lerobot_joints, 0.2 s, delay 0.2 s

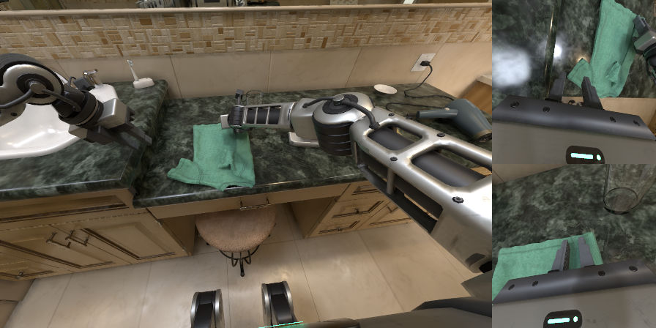R joints 82 -2 -117 41 -130 33 74, 719 -20 24, 78 8 -62, 11 -99 0, 18. L joints 74 62 -68 108 -96 75 48, 487 234 138, 32 -28 -90, 1 -95 30, 31. Torso joints 316. Base. Head -6 48. Camera 118 -8 433, 67 -7 -74, -10 -99 0
{"right_j1.pos": 81.8, "right_j2.pos": -1.5, "right_j3.pos": -117.2, "right_j4.pos": 40.8, "right_j5.pos": -130.3, "right_j6.pos": 33.0, "right_j7.pos": 74.2, "right_grip.pos": 16, "left_j1.pos": 74.0, "left_j2.pos": 61.9, "left_j3.pos": -67.7, "left_j4.pos": 107.9, "left_j5.pos": -96.1, "left_j6.pos": 74.6, "left_j7.pos": 47.6, "left_grip.pos": 28, "t1.pos": 316.1, "forward.pos": 0.0, "left.pos": 0.0, "turn_left.pos": 0.0, "pan.pos": -5.9, "tilt.pos": 47.9}

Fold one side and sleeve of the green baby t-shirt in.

{"right_j1.pos": 82.5, "right_j2.pos": -1.8, "right_j3.pos": -116.8, "right_j4.pos": 41.2, "right_j5.pos": -129.7, "right_j6.pos": 33.9, "right_j7.pos": 73.8, "right_grip.pos": 20, "left_j1.pos": 74.0, "left_j2.pos": 61.9, "left_j3.pos": -67.7, "left_j4.pos": 107.9, "left_j5.pos": -96.1, "left_j6.pos": 74.6, "left_j7.pos": 47.6, "left_grip.pos": 28, "t1.pos": 316.1, "forward.pos": 0.0, "left.pos": -0.1, "turn_left.pos": 0.0, "pan.pos": -5.9, "tilt.pos": 47.9}
